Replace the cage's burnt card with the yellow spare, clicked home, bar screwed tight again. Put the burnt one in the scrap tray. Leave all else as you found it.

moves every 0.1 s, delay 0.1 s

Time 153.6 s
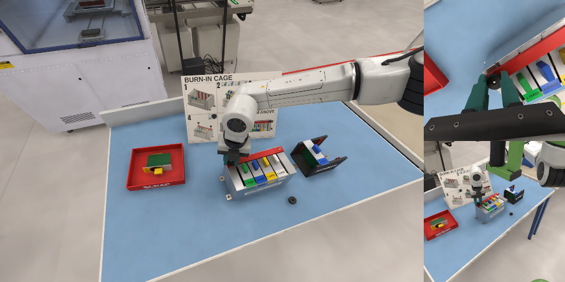C553 R518631319499600500594501466025e591537303

R500499500500560500500
R500499500500560500500
R500499500500561500500
R500499500500561500500
R500499500500545500500
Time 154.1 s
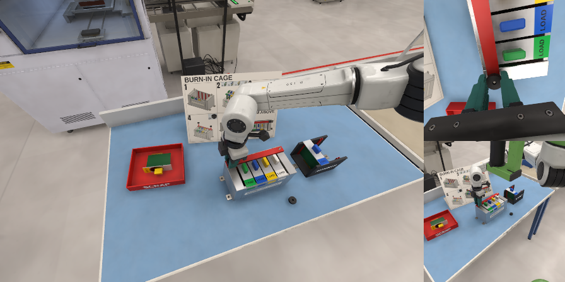C553 R518631319500600500511500401025e593540302

R500499500500521500500
hold
hold
R500499500500500500510
hold
hold
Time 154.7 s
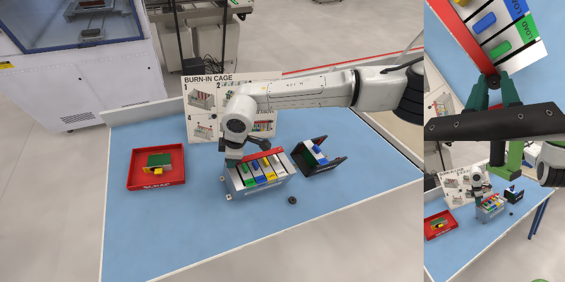C553 R518631319500600500492500400025e593541302

hold
hold
R500500500500484500500
R500500500500460500500
R500500499500445500500
